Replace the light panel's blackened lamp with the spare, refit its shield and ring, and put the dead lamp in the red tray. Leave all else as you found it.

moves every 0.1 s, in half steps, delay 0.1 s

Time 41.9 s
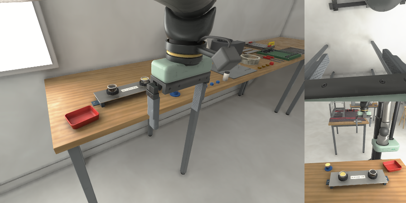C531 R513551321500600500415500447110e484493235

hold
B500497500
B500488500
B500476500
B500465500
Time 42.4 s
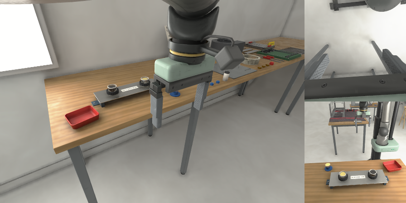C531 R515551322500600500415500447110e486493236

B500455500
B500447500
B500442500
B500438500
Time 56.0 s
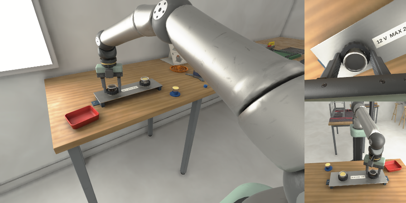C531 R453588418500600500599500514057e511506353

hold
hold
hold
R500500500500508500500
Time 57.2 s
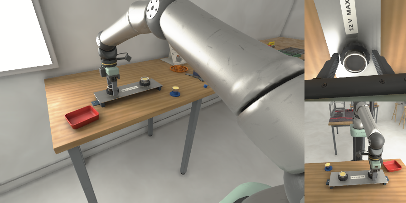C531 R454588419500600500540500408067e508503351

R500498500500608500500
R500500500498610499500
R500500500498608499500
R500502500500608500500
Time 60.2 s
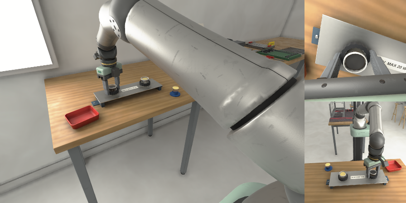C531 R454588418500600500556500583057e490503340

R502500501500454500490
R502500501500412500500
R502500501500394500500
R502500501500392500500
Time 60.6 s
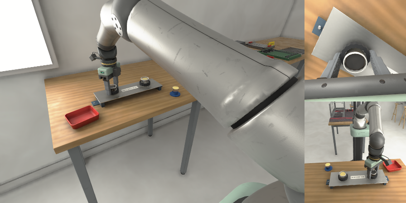C531 R454588418500600500525500597057e491503341

R502500501500392500500e523496513
R502500501500392500500
R502500501500392500500
R500500500500390500500
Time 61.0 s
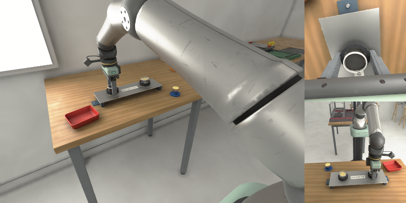C531 R454588419500600500445500583057e496502343

R500500500500390500500
R502500501500392500500
R503500499500392500500
R503500499500392500500
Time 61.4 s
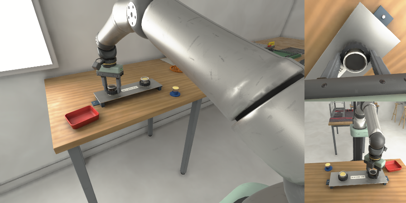C531 R454588419500600500401500514057e499502345

R503500499499392502500
R503500499500392500500
R503500499500392500500
R503500499498390499500
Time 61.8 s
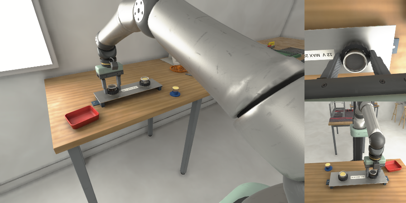C531 R453588419500600501423501436057e502502347

R503500499498390499500
R503500499500392500500
R503500499500392500500
R503500499498392499500
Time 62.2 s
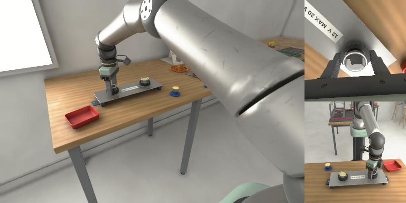C531 R453588419500600501496501400057e506502349

R503500499498392499500
R502500501500392500500
R502500501500392500500
R502500501500392500500
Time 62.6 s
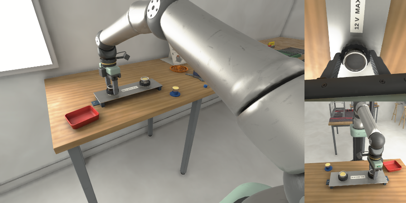C531 R453588418500600500572500430057e509504351

R502500501500392500500
R502500501500398500500
R502500501500438500500
R502500501500478500500
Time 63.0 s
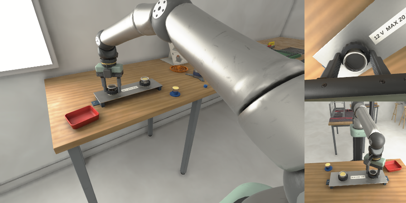C531 R453588418500600500600500504057e511505353

hold
hold
R500500500500500500500
hold
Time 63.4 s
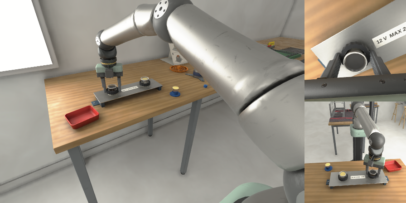C531 R453588418500600500599500514057e512505353

hold
hold
R500500500500500500500
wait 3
R500500500500500500510
hold
hold
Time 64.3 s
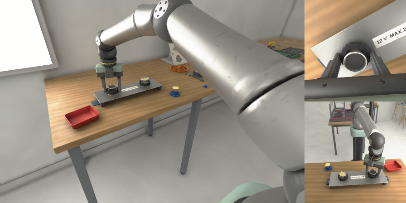C531 R454588418500600500599500515061e512506353

hold
R500500500500502500500
R500500500500532500500
R500500500500576500500
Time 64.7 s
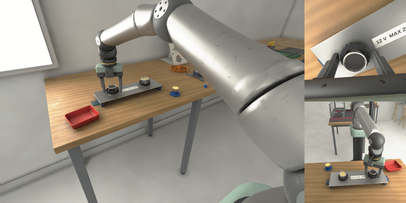C531 R454588419500600500599500511067e512506353

R500500500500602500500
R500502500500608500500
R500500500500608500500
R500500500498608499500
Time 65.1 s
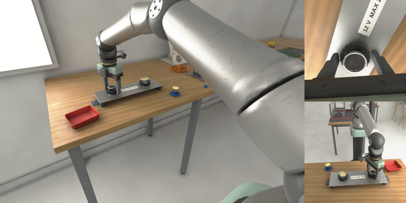C531 R454588418500600500579500439067e509504352

R500500500498608499500
R500500500500608500500
R500498500501610498500
R500500500500608500500
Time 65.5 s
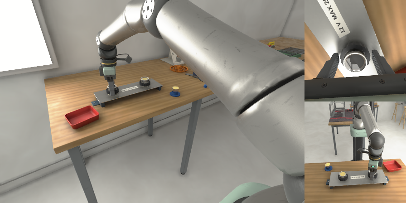C531 R454588419500600500508500400067e506503350

R500502500500608500500
R502500501500610500500
R500500500500608500500
R500498500500608500500
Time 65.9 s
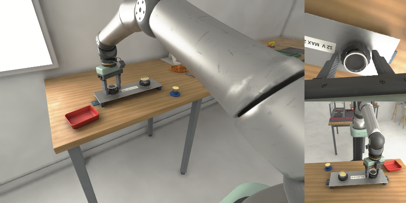C531 R454588419500600500431500428067e502502347

R500498500500608500500
R498500499500608500500
R500500500500608500500
R500500500500608500500
